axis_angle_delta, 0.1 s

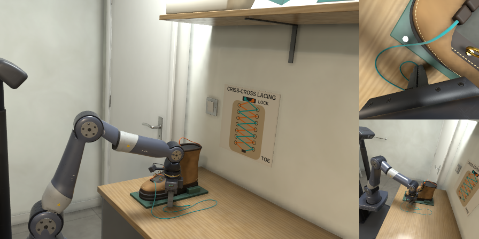R 513 -111 15, 3 5 -100, 57 82 6, 1. Base. Camera -205 -1167 642, 56 80 -21, 83 -56 6

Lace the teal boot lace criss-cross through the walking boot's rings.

position: 0.1 0.0 0.0; gripper: 2.0
base: 0.0 0.0 0.0
